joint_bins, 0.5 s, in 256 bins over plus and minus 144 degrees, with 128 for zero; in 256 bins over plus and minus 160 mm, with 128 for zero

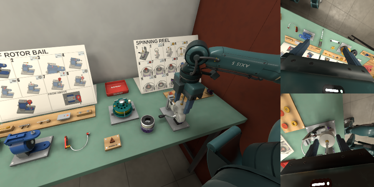R joints 119 85 -111 127 -84 95 143, 329 -354 109, 0 0 -100, -98 20 0, 58. L joints -10 132 31 91 132 -103 21, 379 365 354, 0 0 -100, 0 100 0, 110. Torso joints 300. Base. Head -29 38. Camera 105 -42 440, 69 -38 -62, -48 -88 0

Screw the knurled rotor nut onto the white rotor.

139 124 131 123 138 138 125 128 128 128 128 128 128 128 128 255 128 128 128 128 128 128
